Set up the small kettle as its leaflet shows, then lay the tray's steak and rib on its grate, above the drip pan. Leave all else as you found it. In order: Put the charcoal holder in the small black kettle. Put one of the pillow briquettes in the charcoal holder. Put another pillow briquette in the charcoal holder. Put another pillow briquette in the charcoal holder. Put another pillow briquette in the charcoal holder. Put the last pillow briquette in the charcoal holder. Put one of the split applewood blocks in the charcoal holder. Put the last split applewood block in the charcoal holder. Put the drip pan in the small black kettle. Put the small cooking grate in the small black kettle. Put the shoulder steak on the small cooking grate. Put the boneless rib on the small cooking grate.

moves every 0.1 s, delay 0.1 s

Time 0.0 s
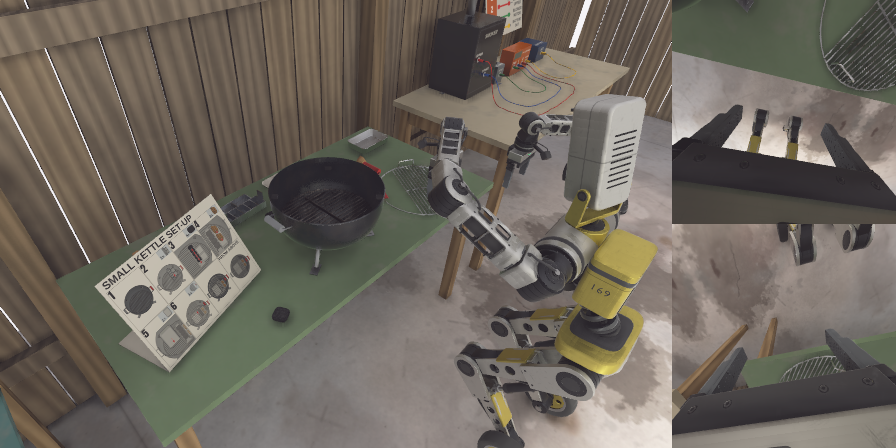C539 R656716573500600500430500428110e727672581 L585703540500600500569500572110e572659469

hold
R500498500 L500498500
R500492500e500492500 L500492500e500492500
R500485500e500484500 L500485500e500484500
R500479500e500479500 L500479500e500479500
R500475500e500478500 L500475500e501478500
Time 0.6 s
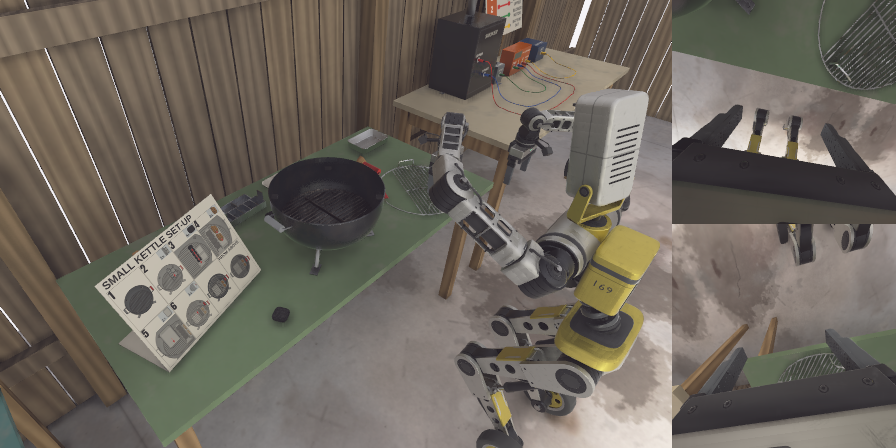C539 R656710573500600500430500428110e727666581 L585697540500600500569500572110e572654469

R500475500e499478500 L500475500e501478500
R500478500e500479500 L500478500e500479500
R500479500e500479500 L500479500e500479500
R500480500e500479500 L500480500e500479500
R500480500e500479500 L500480500e500479500
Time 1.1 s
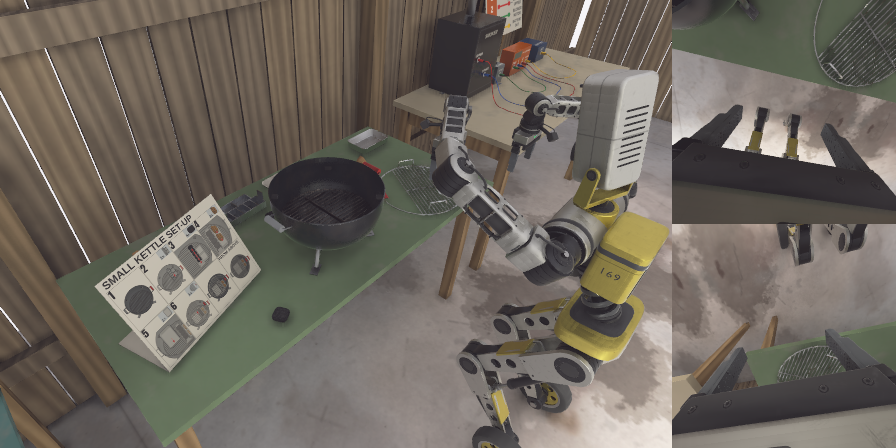C539 R656697573500600499430500428110e727654581 L584685540500600500569500572110e573642470

R500479500e500479500 L501479500e500479500
R500478500e500479500 L500479500e500479500
R500480500e500479500 L500480500e500480500
R500485500e500481500 L500485500e499482500
R500492500e500488501 L500492500e498488500
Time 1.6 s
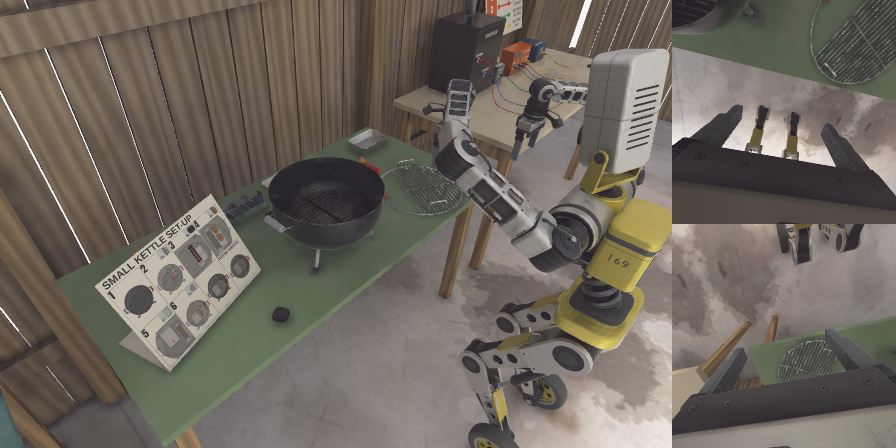C539 R656686573500600500431500428110e727643581 L585674540500600500569500572110e573631469

hold
hold
R500500500
hold
hold
B500500506
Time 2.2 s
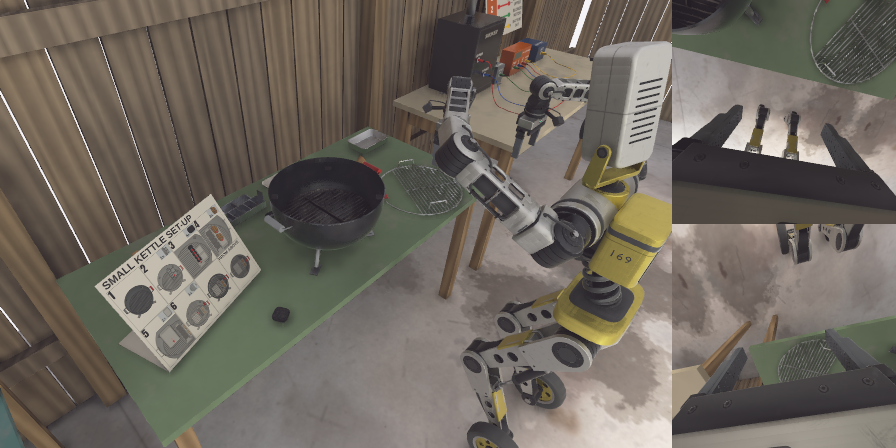C539 R656686573500600499430500428110e727642581 L585673540500600500569500572110e572629469

B500500519
B500500537
L499500499 B500500552
R499500499 B500500559
R499500499 L499500499 B500500559
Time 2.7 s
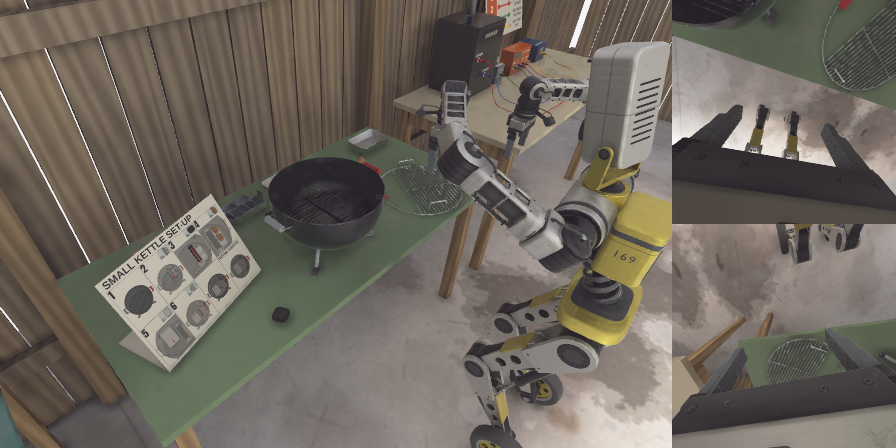C539 R643686570500600499440500420110e710642588 L576673528500600500559500580110e573629454

B500500553
B500500540
L501500501 B500500522
R501500501 B502500508
B506500507
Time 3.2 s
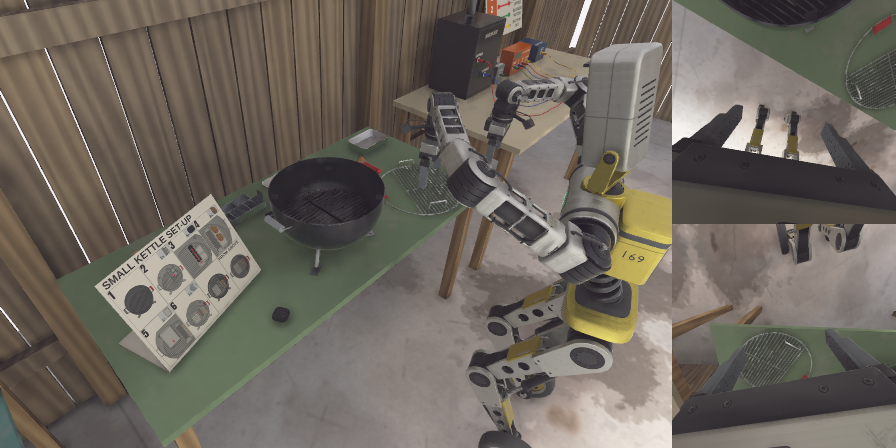C539 R628686564500600500453500412110e693642591 L568673512500600500547500588110e575629442

R500500501 L500500501 B513500516
B520501527
B527501537
L499500499 B533501545
R499500500 L499500499 B538502553
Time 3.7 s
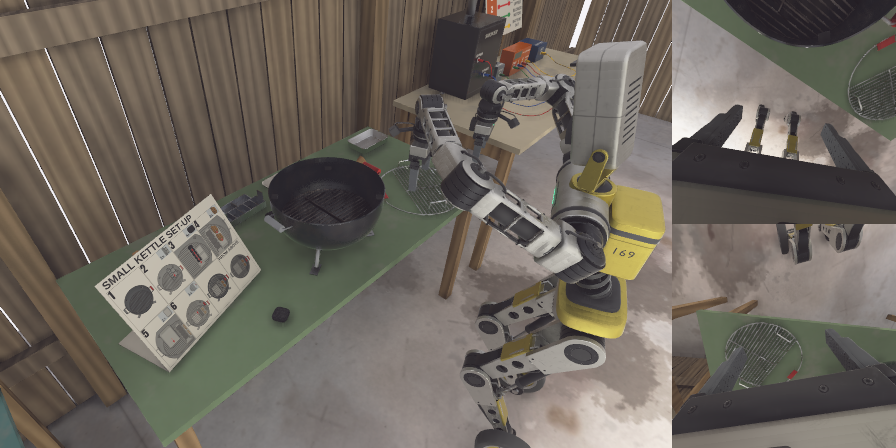C539 R610686564500600500461500408110e669642598 L555673507500600500538500592110e567629436

B543502559
R499500499 B547503565
B551503570
R499500499 B554504575
B556504578
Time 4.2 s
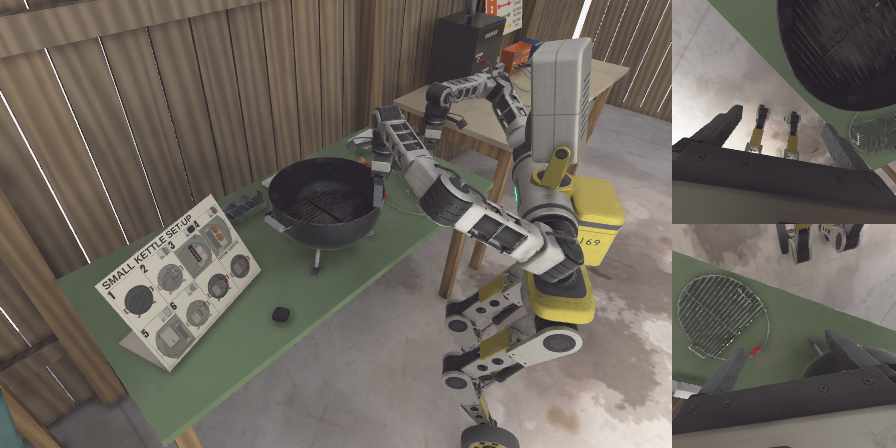C539 R564686555500600499484499401110e611642601 L525673486500600500515500599110e554629419

B558504579
L500500499 B558504580
B558505580
B557505579
B556504576
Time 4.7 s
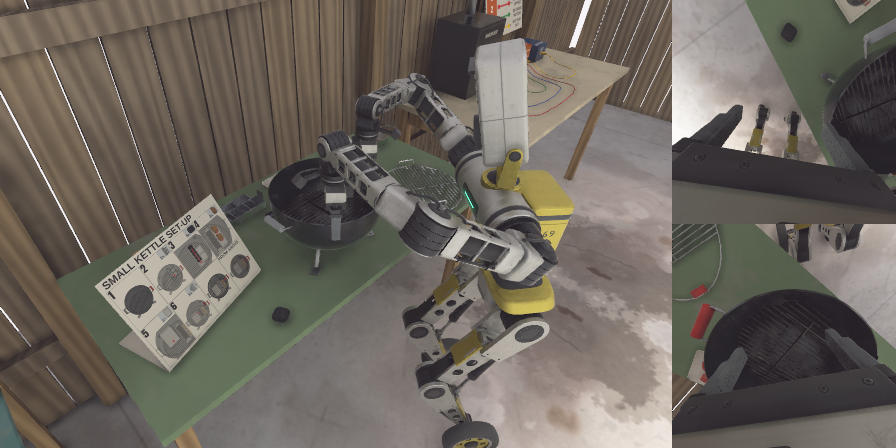C539 R513686528500600500515499401110e543642586 L496673450500600500485500599110e543629395

B553503573
B549503568
B545503563
B541502556
B535502549
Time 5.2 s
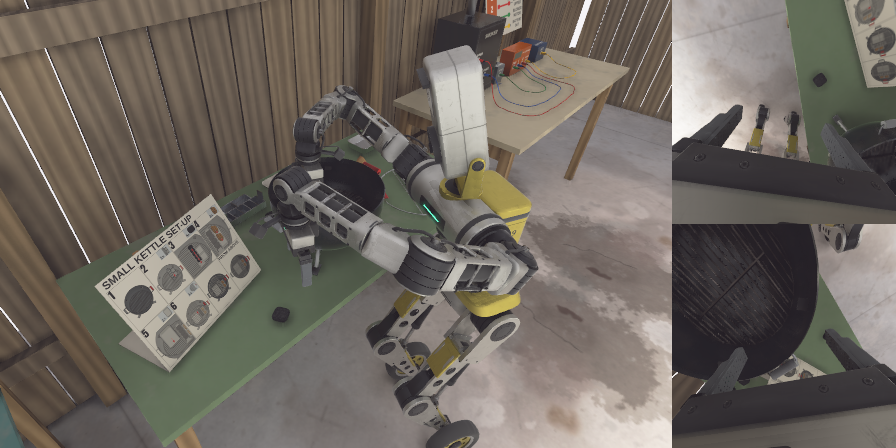C539 R477686493501600500540500408110e492642559 L480673414500600500459500591110e540629374

B529501541
L501499501 B524501533
R501500501 B517500523
B510500514
R501499502 L500500502
